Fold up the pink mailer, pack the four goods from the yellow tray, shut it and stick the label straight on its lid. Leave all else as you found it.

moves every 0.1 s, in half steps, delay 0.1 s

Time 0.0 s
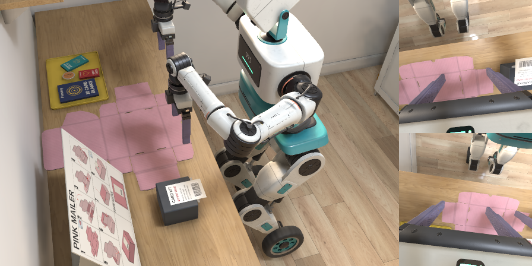C546 R470751588500600500528500404128e490696659 L486770515500600500529500404128e530721457

hold
B500500498
B500500492
B500500483
B500500474
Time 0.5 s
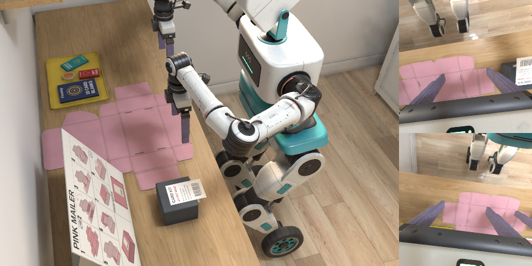C546 R471751589500600500527500404128e491696660 L485770516500600500527500404128e529721458

B500500466
R501500502 L499500503 B500500458
B500500451
B500500444
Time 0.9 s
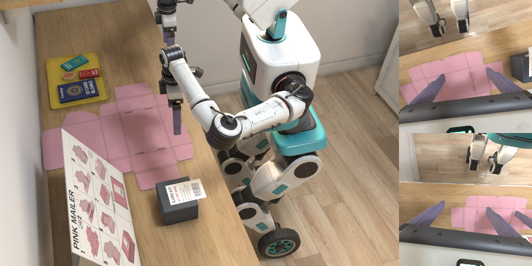C546 R473751602500600500516500401128e500696668 L479770527500600500516500401128e518721463

B500500438
B500500433
R501500502 B500500429
B500500425
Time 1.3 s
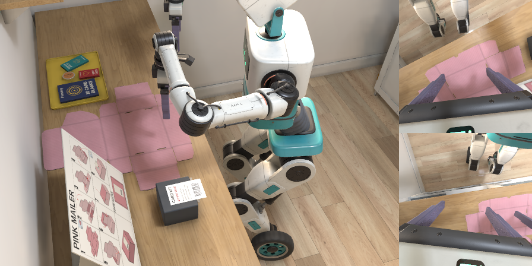C546 R481751622500600500497500400128e519696682 L472770548500600500497500400128e499721477

B500500422
B500500419
B500500418
B500500419
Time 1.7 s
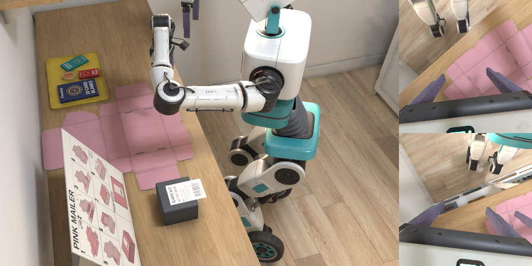C546 R496751644500600500473500404128e547696693 L469770574500600500473500404128e478721498

B500500420
R500500500 B500500421
B500500423
B500500427
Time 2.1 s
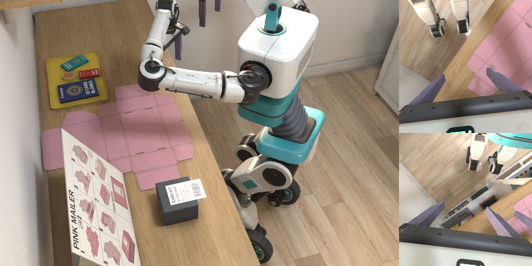C546 R515751662500600500450500413128e577696697 L473770601500600500450500413128e463721526

B500500431
B500500436
B500500442
B500500449
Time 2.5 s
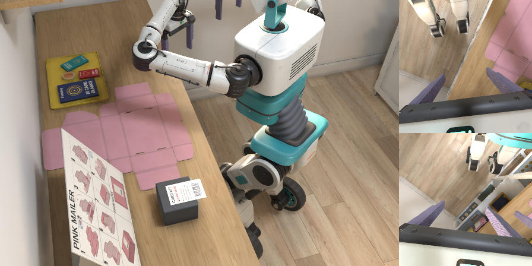C546 R535751674500600500433500425128e604696695 L481770622500600500433500425128e456721551

B500500456
B500500463
R497500499 B500500471
B500500479
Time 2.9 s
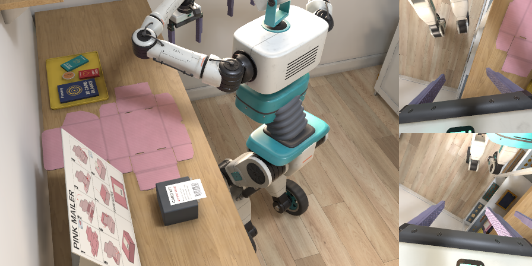C546 R548751678500600500424500435128e620696690 L488770634500600500424500434128e454721569

L497500499 B500500488
B502500496
L499500498 B512500500
B528500500
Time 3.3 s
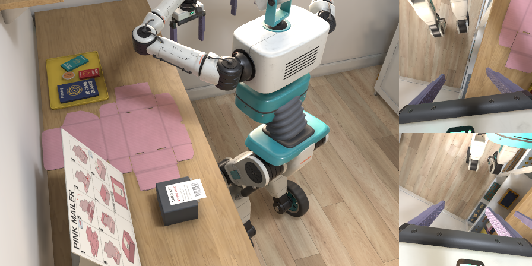C546 R551751679500600500422500437128e625696689 L490769637500600500422500437128e454721574

B541500500
B545500500
B540500500
R501498497 B528500500
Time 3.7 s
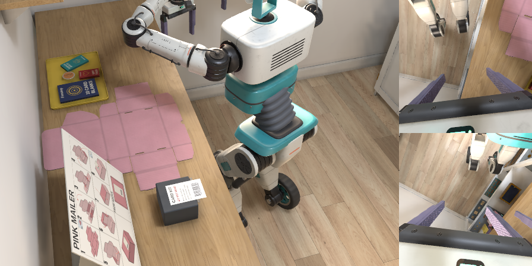C546 R540751693500600500422500437128e615696700 L478770651500600500423500437128e444721585

hold
B500500504
B497500512
B499500521
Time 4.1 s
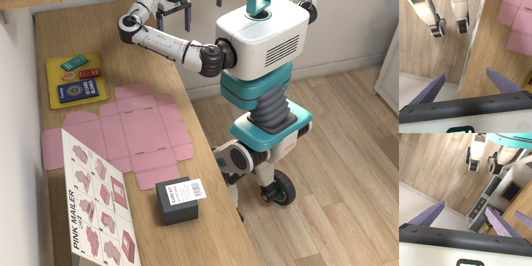C546 R536751696500600500423500436128e610696706 L475769653500600500423500436128e439721591

R496502502 B500500529
L497500499 B501500536
B501500543
B500500550
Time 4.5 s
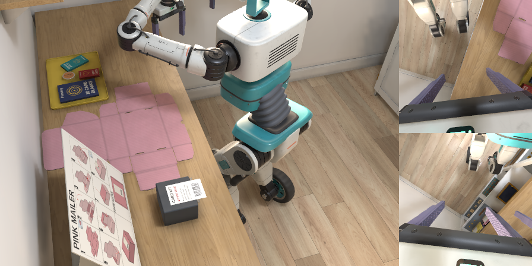C546 R526751693500600500429500429128e600696709 L469770644500600500430500429128e440721580

B500500556
R499500498 B500500562
B500500567
L499500498 B500500572
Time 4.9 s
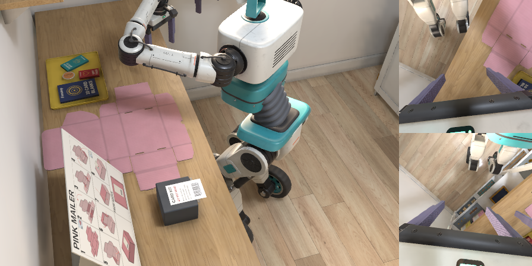C546 R508751684500600500443500418128e579696714 L461770627500600500443500418128e443721559

L501500497 B500500575
B500500578
B500500580
B500500582
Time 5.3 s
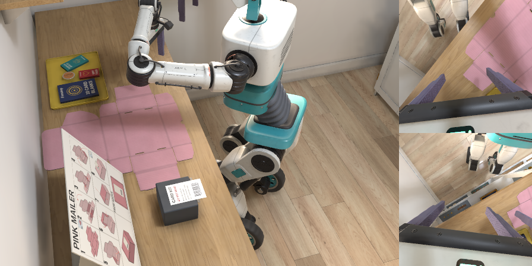C546 R488751669500600500464500407128e551696714 L456770601500600500464500407128e454721532

B500500583
B500500582
B500500581
L500500500 B500500579
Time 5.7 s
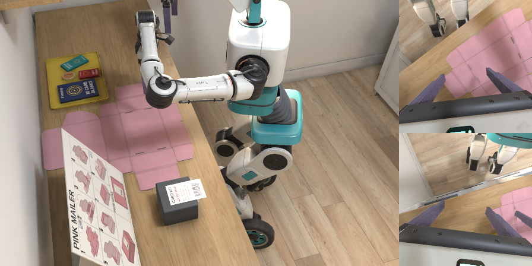C546 R471751647500600500488500401128e521696706 L456770574500600500488500401128e472721506

B500500576
B500500573
B500500569
B500500563
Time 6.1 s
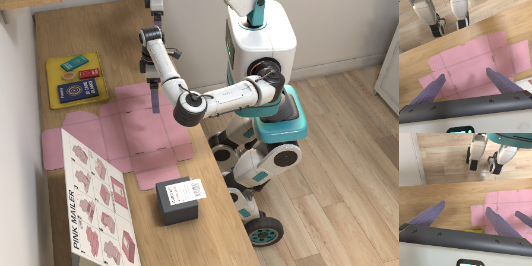C546 R460751624500600500511500401128e495696692 L463770549500600500511500401128e494721486

B500500558
B500500552
B500500545
L499500503 B500500538
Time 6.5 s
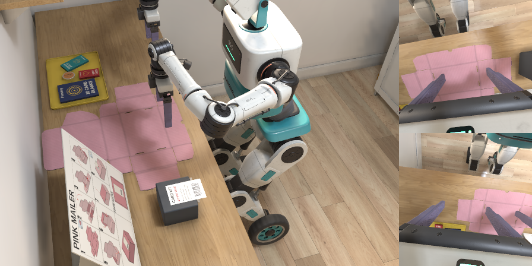C546 R456751605500600500528500404128e477696678 L471770532500600500528500404128e514721475

B500500531
B500500523
B500500514
R499500503 L498500501 B500500506
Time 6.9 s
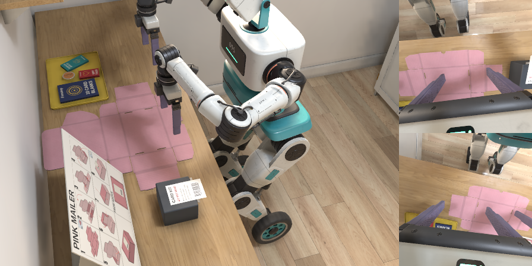C546 R455751596500600500536500407128e469696669 L477770525500600500536500407128e525721471

hold
hold
hold
hold
R465534485497502499467 L468518474503502501467e507492496
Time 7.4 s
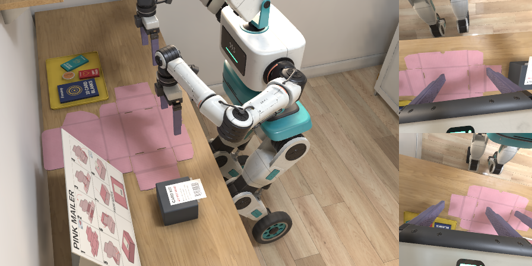C546 R455751596500600500537500407128e469696669 L477770524500600500537500407128e526721471

R426568470495504498460 L435536447505504502460e506502494
R412584464494506497460 L419544435508506502460
R414582463493506499460 L420544437508506502460
R415580465493506499500 L423542437506506503460
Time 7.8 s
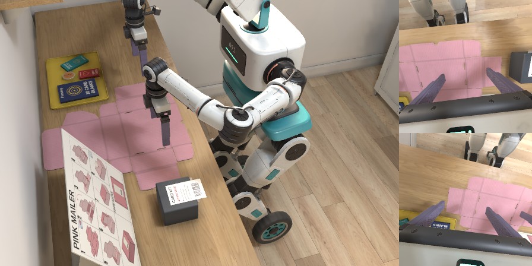C546 R443763590502600497534497406128e464702664 L465776515499600504534504406127e527722470

R412580464493506499460 L423544437505506504460
R412582464494506501460e477544453 L420544437505506504460
R417582465494504501472e480542447 L424546439505504504462
R435586472 L440558453
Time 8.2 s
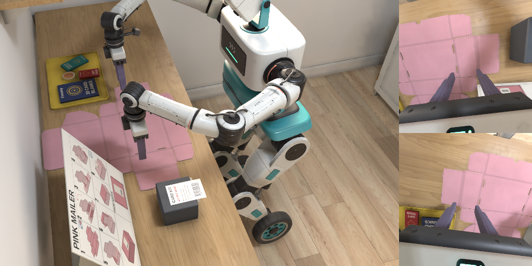C546 R424781583504600493530492405048e458712654 L449785501498600509530509405056e521728474

R455588481496502502500 L459570470499502503500
R476570490 L478562485
R493548495 L493546495
R499522498 L500524500
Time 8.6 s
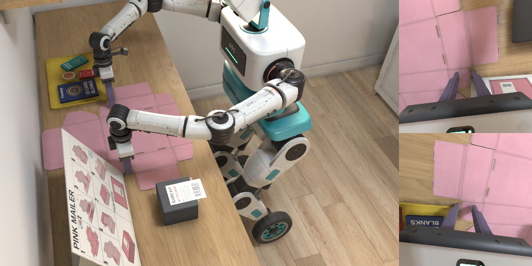C546 R414798578504599490528489405040e455722646 L439798494498599510528511405040e516734480

R500508500
hold
hold
L500508500
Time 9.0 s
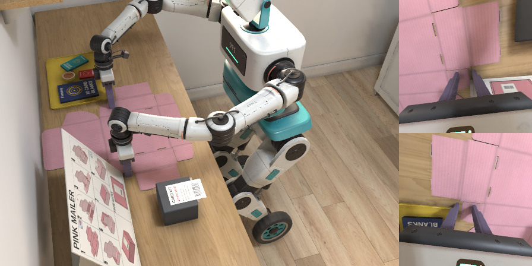C546 R414800578503599490529490405040e455723646 L439800494497600509528510405040e516735480

R501506497 L499506503
R502504492 L498506508
R505504484 L495506516
R506504478 L494504522
R506504478 L493504524
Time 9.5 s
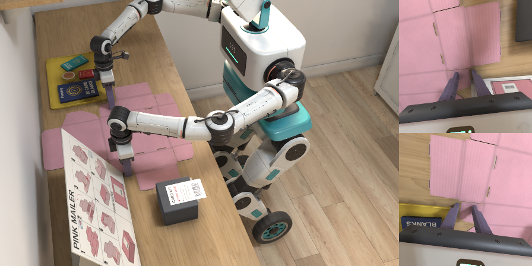C546 R414800577503600491528491405041e454723644 L439800495497600509528509405041e515735480

R505504484 L494504519
R504500486 L496502514
R504486486 L496488514
R505470484 L495470516
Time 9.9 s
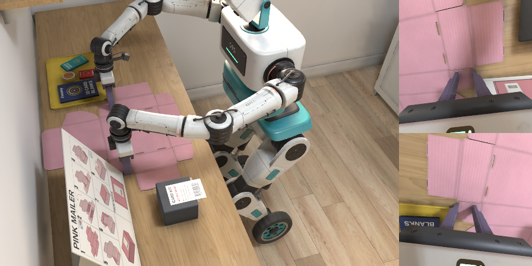C546 R415800576503600492528492404042e454723643 L438800496498600508529508405042e515735481

R508454477 L495454523
R511450471 L492450532
R514450458 L489452542
R517454447 L485454556507502501500
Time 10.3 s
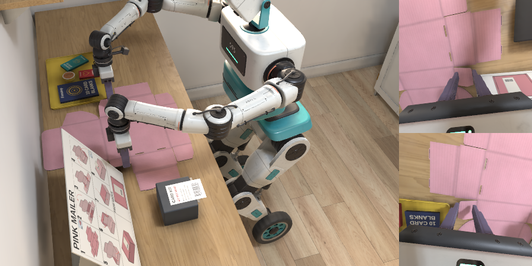C546 R415791573502600492528491404042e455719641 L438790498497600508529508405042e514731483

R521464434489498497500 L482464567511502503500
R523478426485498494500e504492466 L479480575515500503500
R524500423483500493500 L480502579518500504500
R523522426481500494500 L479522575520500503500
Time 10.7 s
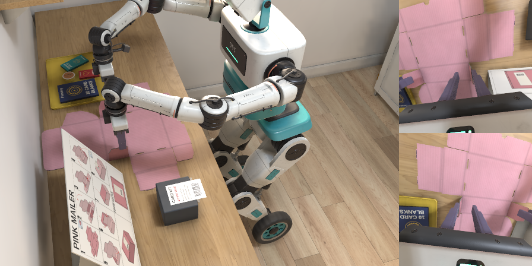C546 R419782560504599486528485405040e456715634 L434782512495599514528515405040e510726488

R519548442480500493500 L484548559520500503500
R511568462482500492500 L488570541520500503500
R505568477484500495500 L492568523518500504500
R502548492487500498500 L500548509512500505500
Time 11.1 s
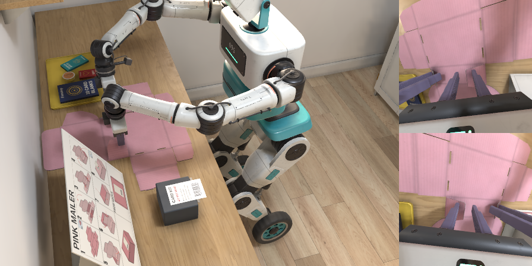C546 R423792548509596473527471408040e455722631 L430792523493596527527528408040e509733490

R498500508496500500500 L503500494
R495450516503500501500 L503450485498500501500
R495416516505500502500 L505418484492500498500
R498412522510500501509 L510412481489500497508
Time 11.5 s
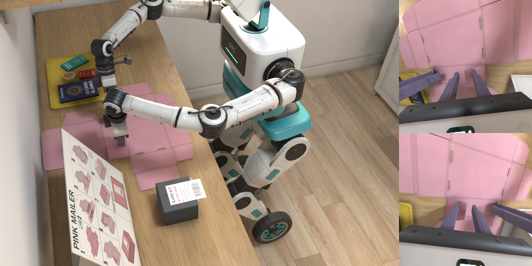C546 R422788550509595471527470409040e455723635 L431788521491595529527530409040e510734487

R504428541514500504500 L526428468488500495500
R512450564514500504521e509456541 L547450452488500495520
R518474583513500502500 L561474441489500497500
R523490592513500502536 L569490435489500497530
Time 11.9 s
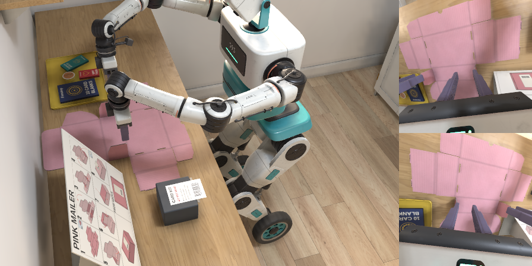C546 R423774561506598479528479406040e456713639 L438774513493598520528521406056e513725485

R527506595513500502500 L571506434488500495500e556494440
R526518593511500503540 L570518437490500494520
R525536587512500500539 L568536440490500494500
R523550579513500502538 L562552443488500495520
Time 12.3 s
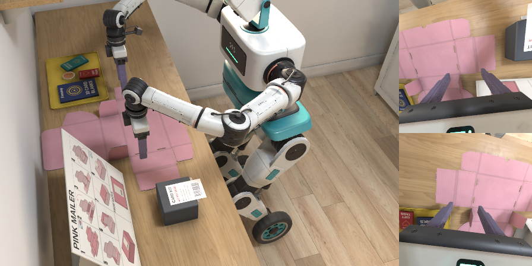C546 R429776582503599487528487405089e459710656 L454776499496599512529513405096e525724471

R521560575513500502500 L558560448488500495500
R519558569512500500500 L555558454491500496500
R512538543507498501500 L533536473
Re503496505 L510512490
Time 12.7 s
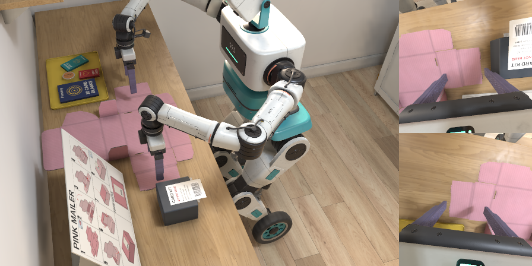C546 R433788597501600495528495404116e461714668 L466789489498600504529505404116e537729462

R500502500502500499500 L500500500499502498500
hold
R500504500 L500504500
R502530499 L500530500
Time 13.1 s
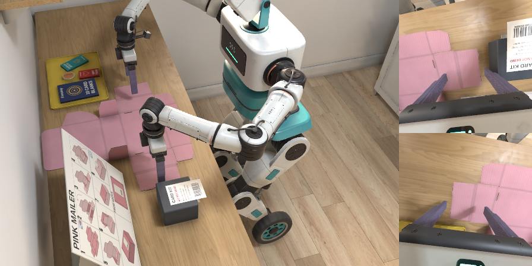C546 R433789597501600496529496404116e461714669 L466789488499600504528504404116e538730462

R502556499 L500558500
R502558499 L500558500
R501540497 L499540503
R502518492 L498518508
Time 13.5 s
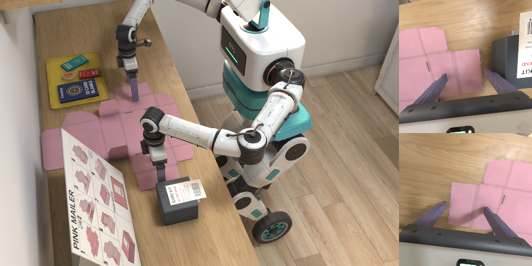C546 R434799597502600496529496404116e460718668 L466799488499600504528504404116e538734462

R503506489 L496506514
R503502485 L495504516
R505502484 L494502519
R503502489 L496502514503500501500
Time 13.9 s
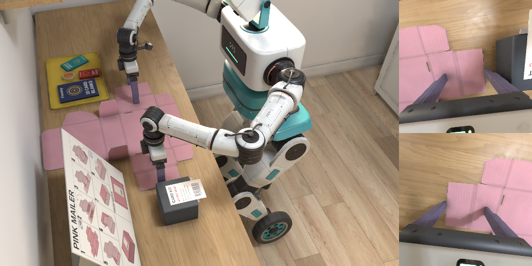C546 R434800595501600497529497404117e459718666 L466800490499600502529503404116e537735462

R502498492 L497500511
R503486489495500498500 L496486514
R505470488 L497470515505500502500
R504460486493500499500 L496460518508502502500
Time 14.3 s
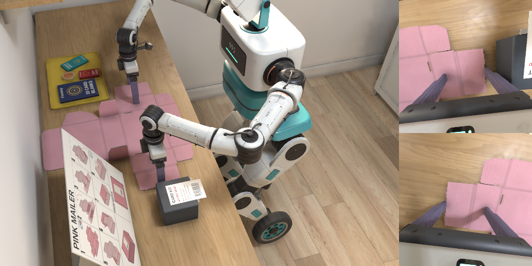C546 R434799595501600497528497404118e459718666 L465799490500600502529502404118e536734463

R505460484 L496462518508502502500
R505466484 L493468517
R505472484494498497500 L495472516505500502500
R504476486492500498500 L494476515506500503500
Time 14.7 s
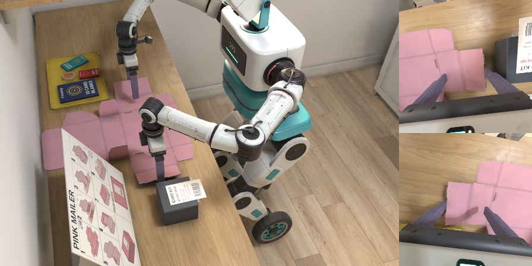C546 R435791593501600496528496404117e460716666 L465791492499600505529505404117e536732463

R504480486e504490503 L494480515
R506482485495500498500e504486498 L495482516507502501500
R505482484495498498500e501494497 L494484519507502501500
R506484481495498498500e500500500 L495484521
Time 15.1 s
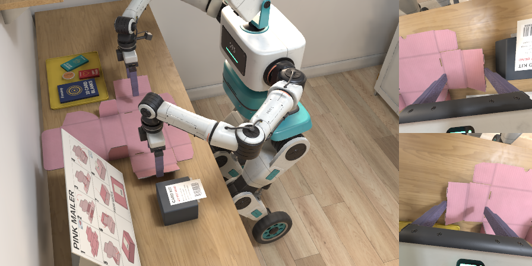C546 R435787592502600493528493404117e460713666 L464787494498600507529507404117e535730463

R505484479493500499500e501494497 L494484522506500503500
R508482473492500498500 L492482527
R509478466 L491478534505502502500
R513478457494500497500 L488476545507502501500
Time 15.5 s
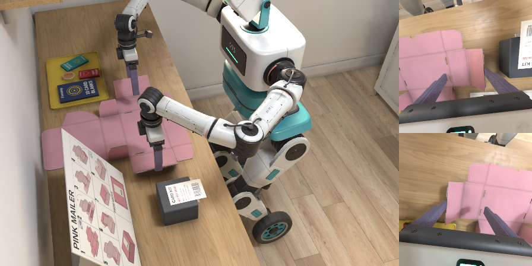C546 R437783587503600491528490405117e460712665 L463783498497600509529509405116e534729464

R516478446490500499500 L484480554510500501500e484486513
R520486432486500496500 L481488565514500504500e481492515
R521498425484500495500 L478500573516500505500
R522522427480500493500 L478522573522500506500
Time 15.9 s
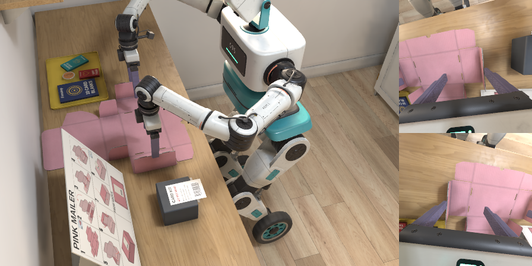C546 R440779575505599485528484405116e459711658 L460779510495599515528515405116e530726467

R519542435476500493500e488530495 L481542565524500507500
R511562458476500493500e491540512 L487562543523500505500
R505560479478500494500 L494558522523500505500
R501506502 L501506502514500504500
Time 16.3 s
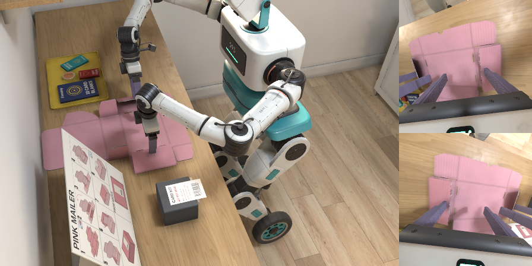C546 R443788564509595470527469409116e457716656 L456788521491595530527531409115e528732468

R497448515498500501488 L506448485501500502488
R502418529508500502500 L514418476490500499500
R510420540515500503464 L528420471484500495465
R529444553516500505500 L553444471484500495500
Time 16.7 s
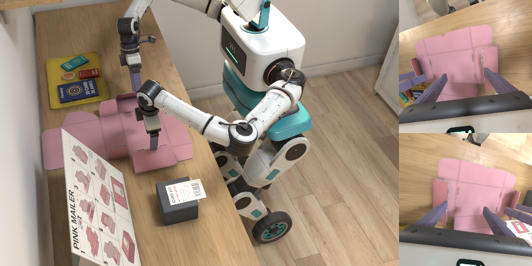C546 R444778568509595471527470408099e458715660 L459778518491595529527530409114e531731466

R551472564514500504469e522470540 L579472473488500495460
R562494568511500503500e525482555 L591494475491500496475
R565510569510500501481e524494557 L592510477491500496477
R561528565510498501500 L585528481491500496500
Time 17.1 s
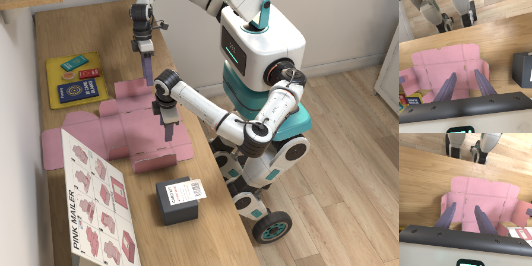C546 R455772582505598480528479406048e463708668 L476772512493598519528521406047e539726461

R551546556510498501500 L572546481491502496500
R529572537512500500500 L544572485490502494500
R510584518512500500500 L518584490490500494500
R500556504509500500500 L503556494
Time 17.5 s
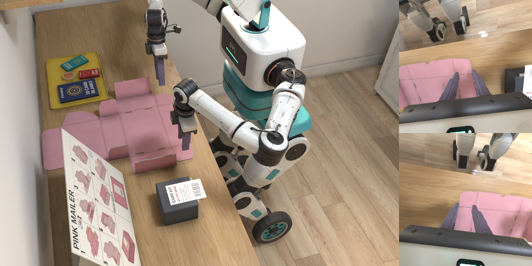C546 R463784592503599487528487405040e465711676 L488784509496599512528513405040e550729456

R499518503 L501518497497500499500
R500500500501500502500
R500500500
hold
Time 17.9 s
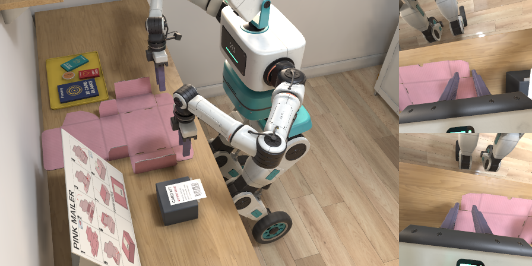C546 R463789593503599490528490405040e464713674 L488789508497599510528510405040e550732456

R500504500 L500506500
R500530500e497506499 L501530502
R500556500e493516495 L501556502
R500556500e493518495 L500556500
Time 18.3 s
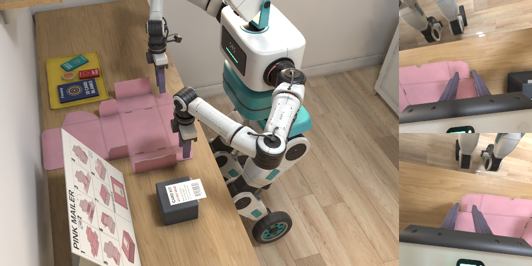C546 R463794593503599490528490405040e463714674 L489794508497599510528510405040e550733456

R500540500 L498540501
R502520492 L498520508
R504506486 L496506514
R507504480 L495506521
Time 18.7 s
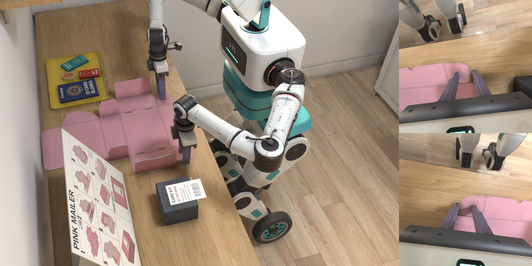C546 R463800592502600491529491405042e462717672 L488800509497600509528509405041e550736456

R508504477 L495506523
R505504484 L494504519
R502502487 L496502514
R502488487 L496488514
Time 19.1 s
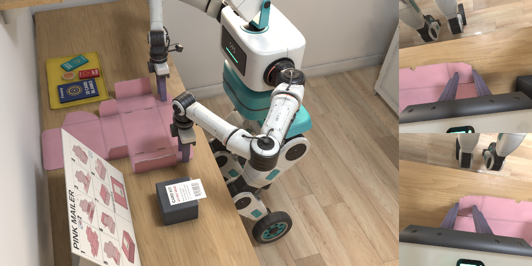C546 R464800590502600492529492404042e461716669 L488800511498600507529508404042e547736457

R503470485 L495470516
R505454479 L494456522e490478503
R507450471 L491450530
R512450459 L489452542
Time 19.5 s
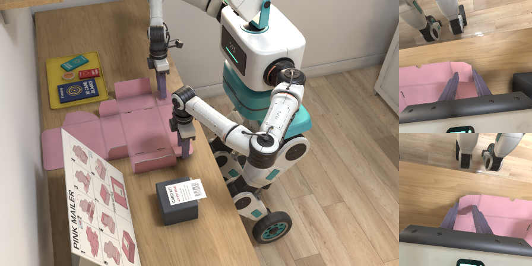C546 R464794589502600493528492404043e461714668 L487793512497600507529508405043e546734458

R515454448492500498500 L486456553508500502500
R519464435488500495500 L482466567513500502500
R522478427484500495500 L479480575515502503500
R521500422481500494500e492502468 L479502578519502506500
